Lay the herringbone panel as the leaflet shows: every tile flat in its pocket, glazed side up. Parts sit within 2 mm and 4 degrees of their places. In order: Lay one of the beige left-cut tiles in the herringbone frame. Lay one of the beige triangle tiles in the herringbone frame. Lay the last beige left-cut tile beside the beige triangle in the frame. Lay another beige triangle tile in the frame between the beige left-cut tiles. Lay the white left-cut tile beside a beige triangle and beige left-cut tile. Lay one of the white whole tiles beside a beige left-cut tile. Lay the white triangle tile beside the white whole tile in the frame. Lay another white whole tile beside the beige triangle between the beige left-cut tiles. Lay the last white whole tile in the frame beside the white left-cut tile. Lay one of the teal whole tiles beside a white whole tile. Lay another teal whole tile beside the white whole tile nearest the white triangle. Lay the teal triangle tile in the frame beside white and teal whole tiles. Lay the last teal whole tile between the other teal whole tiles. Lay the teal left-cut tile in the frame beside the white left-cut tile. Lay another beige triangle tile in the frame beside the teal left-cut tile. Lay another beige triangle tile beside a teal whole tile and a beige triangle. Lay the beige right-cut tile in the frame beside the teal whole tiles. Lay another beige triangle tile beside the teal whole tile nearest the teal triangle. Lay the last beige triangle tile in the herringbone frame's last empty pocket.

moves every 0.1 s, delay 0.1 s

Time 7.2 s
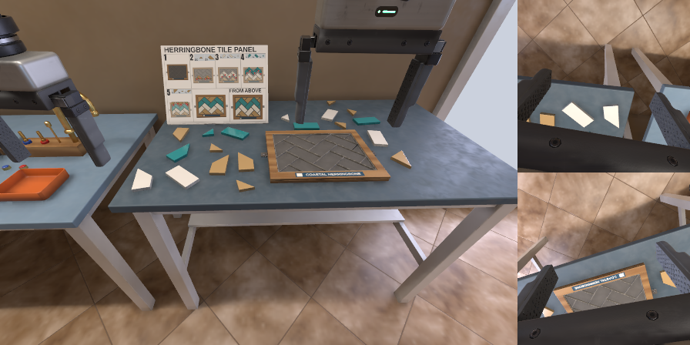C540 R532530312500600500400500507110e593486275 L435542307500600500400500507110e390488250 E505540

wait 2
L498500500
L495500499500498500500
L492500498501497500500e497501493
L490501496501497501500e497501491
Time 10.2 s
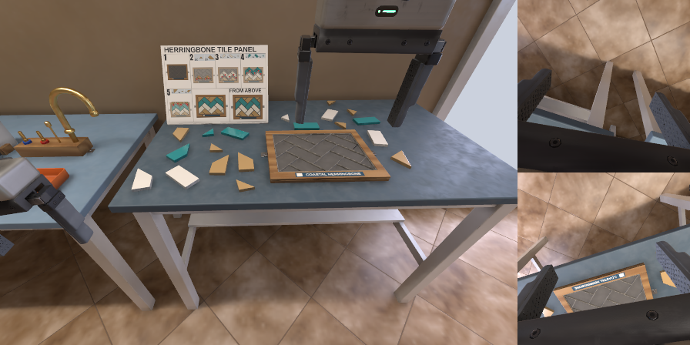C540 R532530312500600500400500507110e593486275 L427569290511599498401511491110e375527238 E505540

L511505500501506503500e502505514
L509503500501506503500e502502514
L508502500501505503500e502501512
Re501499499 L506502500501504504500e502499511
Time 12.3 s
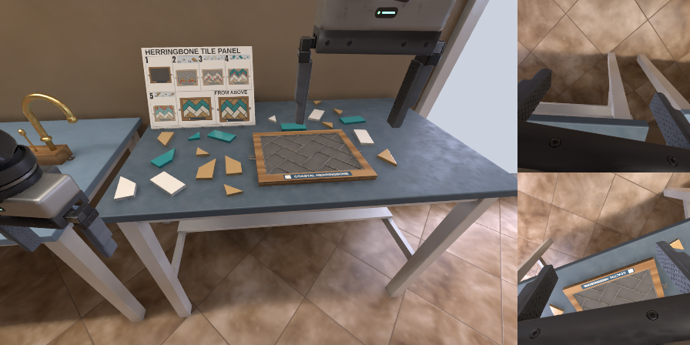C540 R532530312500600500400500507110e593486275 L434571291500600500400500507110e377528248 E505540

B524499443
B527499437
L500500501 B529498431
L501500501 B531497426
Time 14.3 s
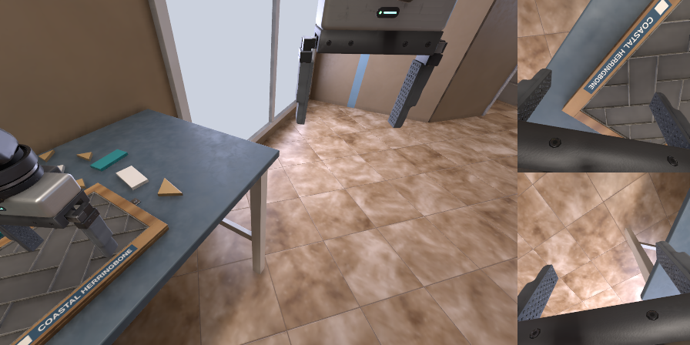C540 R532530312500600500400500507110e592486275 L434571290500600499400500507110e376528247 E504540

B502500502
B504500511
B508500520
L499501500 B512500530
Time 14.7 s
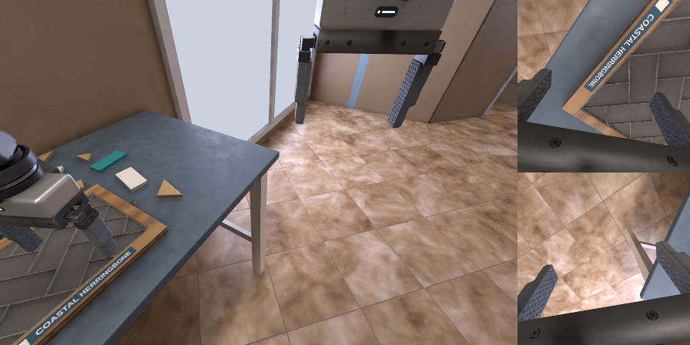C540 R532530312500600500400500507110e593486275 L434571290500600500400500507110e376528248 E504540

B515501538
B517501546
R499500501 B520501553
B522501560
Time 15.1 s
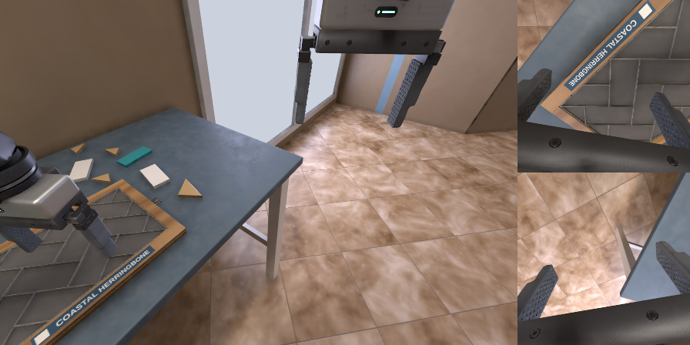C540 R532530312500600500400500507110e594486272 L433572290500600500400500507110e377528249 E505540

B525501566
R499501500 L499500500 B527502571
B529502576
B529502579
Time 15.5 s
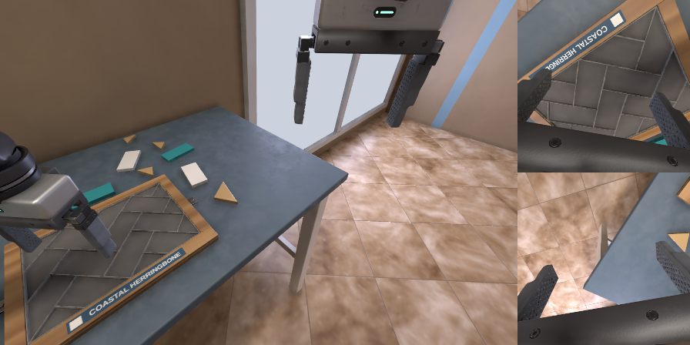C540 R532530312500600500400500507110e594486271 L433572290500600500400500507110e377528250 E504540

B530502582
B531503583
L500500500500499500500 B532503584
B531502584
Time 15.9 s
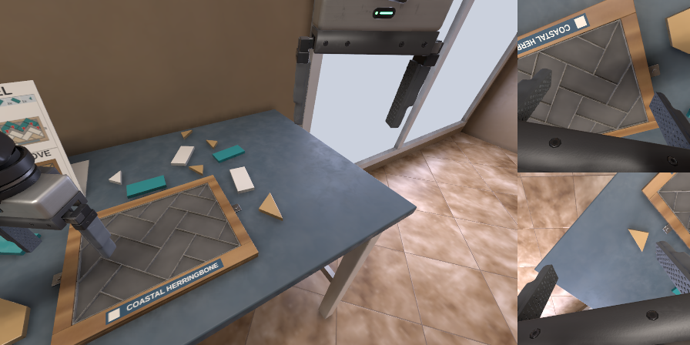C540 R532530312500600500400500507110e594486270 L433572290500600500400500507110e377528250 E504540

B531502583
B530502580
B529502577
B527502572
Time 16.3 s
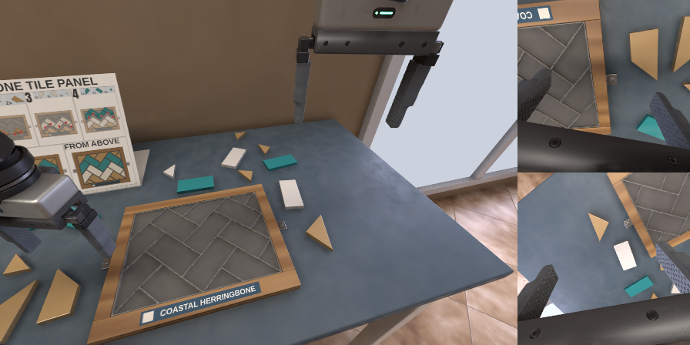C540 R532530312500600500400500507110e594486271 L433572290500600500400500506110e377528249 E505540

B525502567
B523501562
B520501555
B518501548
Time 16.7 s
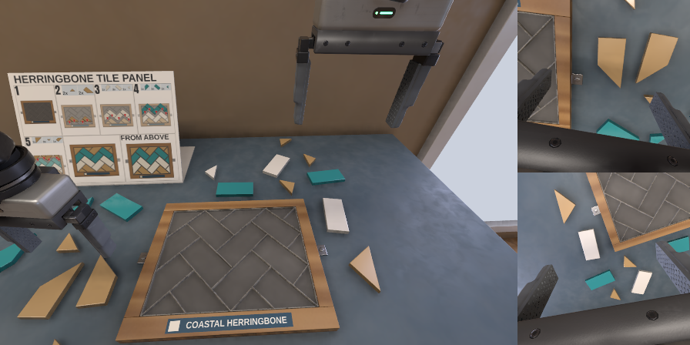C540 R532530312500600500400500507110e593486272 L433572290500600500400500506110e377528249 E505540

B515501540
B512500532
R501500499 L501500500 B508500523
B505500514
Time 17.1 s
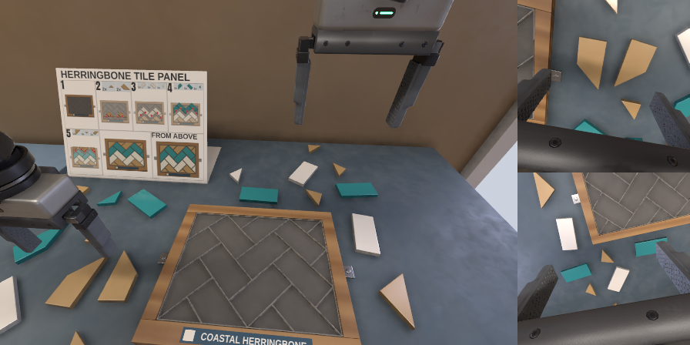C540 R532530312500600500400500507110e593486273 L433572290500600500400500506110e376528248 E505540

R501499500 L501500500500501500500
hold
hold
hold
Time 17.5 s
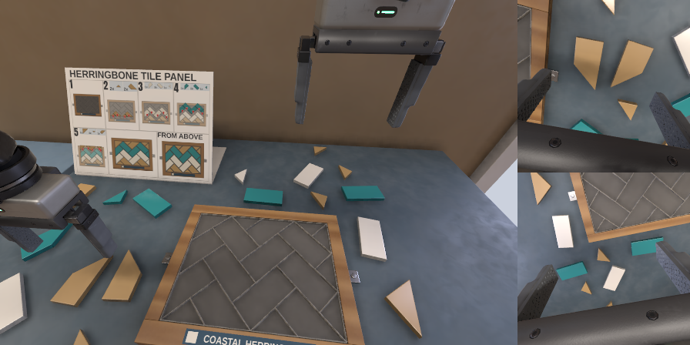C540 R532530312500600500400500507110e593486275 L434572290500600500400500507110e376528248 E505540

hold
E499503
E494518
E486540
E481554
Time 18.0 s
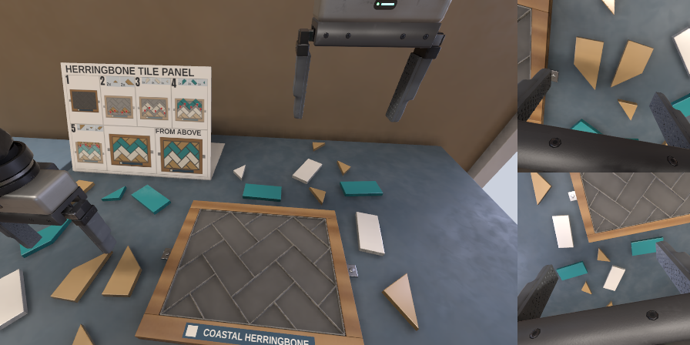C542 R531529313500600500400500506110e592485276 L433571290500600500400500505110e376527247 E504542

E483548
hold
hold
hold
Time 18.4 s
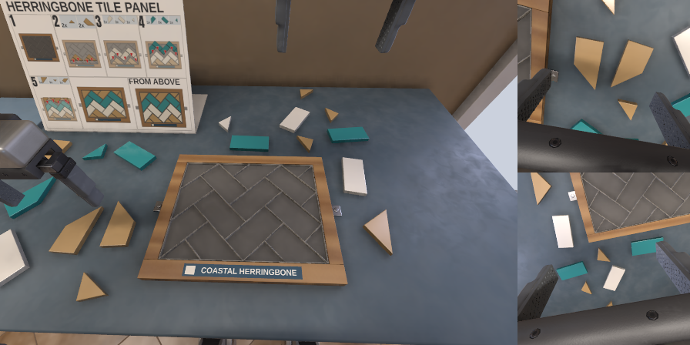C552 R525525317500600500400500499110e589481284 L429566288500600500400500499110e375523242 E500552

hold
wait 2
R500500500500500500460 L500500500500500500462
R501500502500502500460
R502500505499506500460 L501501500
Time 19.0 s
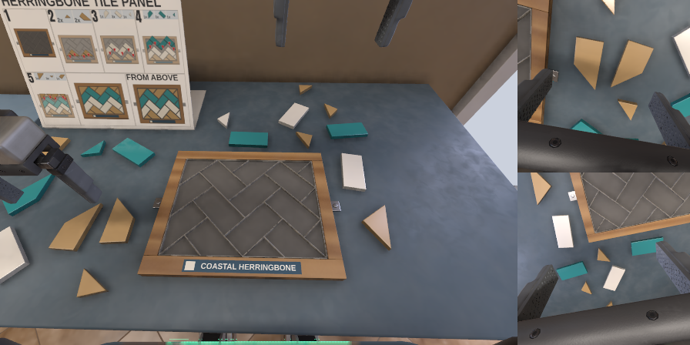C553 R525525318500600500400500499106e588481285 L429566288500600500400500499093e375523241 E500553

R506500511498515500481 L504504499500499500500
R509501518498524500500 L506509499
R512502524497532501500 L507518499500499500500
R513505527496536502500e497502503 L508526499500499500500
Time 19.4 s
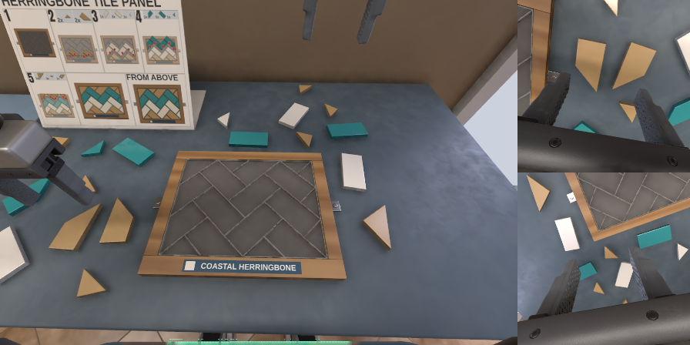C553 R528525323499600497403500525056e588482286 L430569288500600500400500498072e375523243 E500553

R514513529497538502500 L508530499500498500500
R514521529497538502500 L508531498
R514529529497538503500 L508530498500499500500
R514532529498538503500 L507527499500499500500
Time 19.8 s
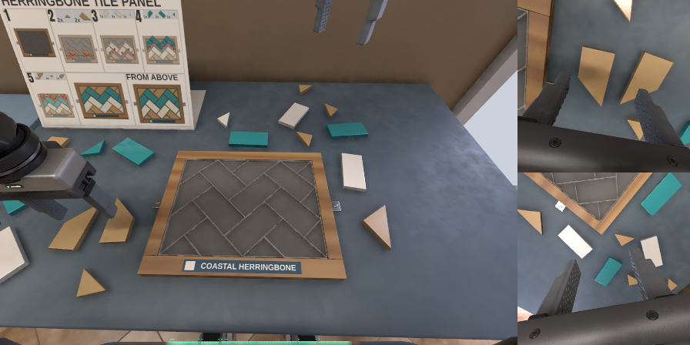C553 R533530334494600494427500568056e587484288 L433580287500600500400500496072e375525245 E500553

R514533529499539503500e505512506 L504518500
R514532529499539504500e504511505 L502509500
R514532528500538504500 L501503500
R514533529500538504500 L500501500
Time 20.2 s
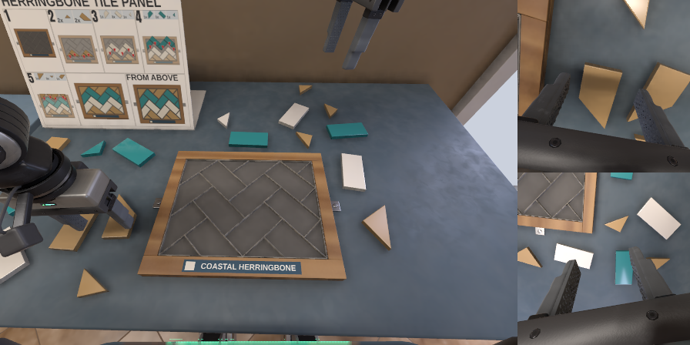C553 R539546348485599497482500598056e590491291 L436589287500600500400500495072e376527247 E500553

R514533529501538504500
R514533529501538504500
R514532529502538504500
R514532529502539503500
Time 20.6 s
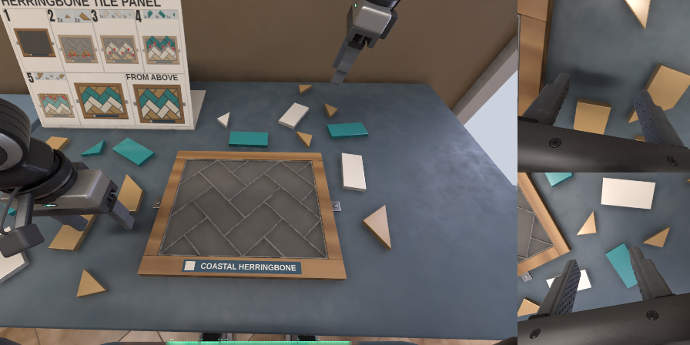C553 R545560360481598507537501593056e590497294 L435589287500600500400500495072e376527247 E500553

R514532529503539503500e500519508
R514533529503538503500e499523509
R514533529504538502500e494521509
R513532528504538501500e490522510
